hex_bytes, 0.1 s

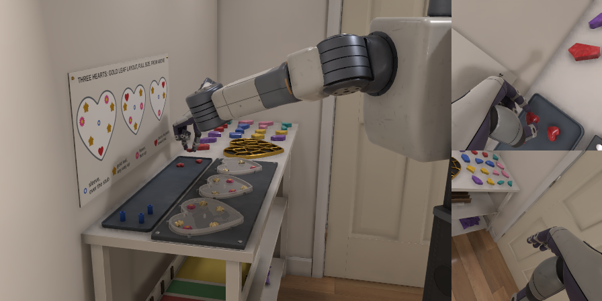R 677 161 1498, 0 100 0, -35 0 94, 96, tips 15 -12 123, 21 106 124, 4 106 125, -13 107 122, -28 104 102. L -119 411 1479, 0 100 0, 80 0 -60, 10, tips 15 -29 124, 15 -64 126, 6 -44 71, -10 -41 62, -21 -39 57. Base. Camera 456, 0 27 96, 100 0 0

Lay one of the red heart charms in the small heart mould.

8008008008008008000008008008008008008008008008008008008008008008008178687F07FD7F870EFFF800800800800800800800800800800800800800800800800800800
